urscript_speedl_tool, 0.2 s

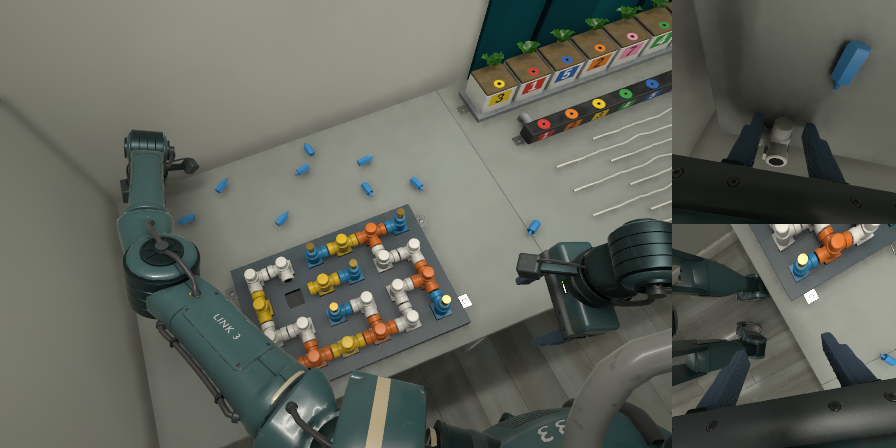R 248 633 161, -21 98 -1, -8 -1 100, 80. L -442 775 405, -39 91 -16, 38 0 -93, 42. Base. Camera 798, -6 90 44, 100 6 0

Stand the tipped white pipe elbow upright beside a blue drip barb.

speedl(in_tool([0.000, 0.000, 0.000, 0.00, 0.00, 0.00]), a=5) # right
rq_move(71) # right
speedl(in_tool([0.002, -0.001, 0.019, 0.00, 0.00, 0.00]), a=5) # left
rq_move(158) # left
set_base([0.000, 0.000, 0.00])
